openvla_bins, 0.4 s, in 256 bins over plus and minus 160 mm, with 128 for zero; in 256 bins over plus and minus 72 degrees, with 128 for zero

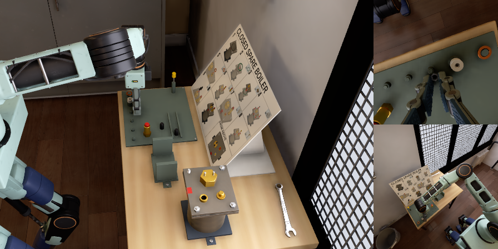R -169 -57 1366, -5 71 70, -8 -71 70, 12. Base. Camera 1735, 5 -71 -70

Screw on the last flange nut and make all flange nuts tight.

128 126 126 128 128 128 0 128 128 128
